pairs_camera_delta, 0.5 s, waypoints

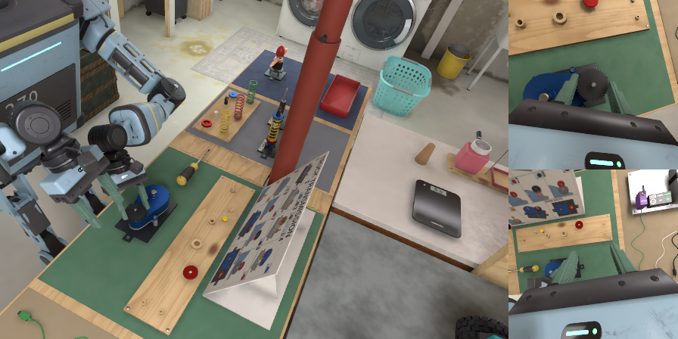R -296 80 691, 33 76 55, -32 64 -69, 60. L -326 110 942, 21 91 35, -75 38 -54, 54. Base. Camera 884, 16 -68 -71

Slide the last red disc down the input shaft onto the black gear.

R: position x=+2 y=+2 z=+4 rotation rx=+0.1 ry=-0.2 rz=-0.2 grip=-4 | L: position x=+0 y=-1 z=-1 grip=+14 | base forward=+0 left=+0 turn_left=+0.0
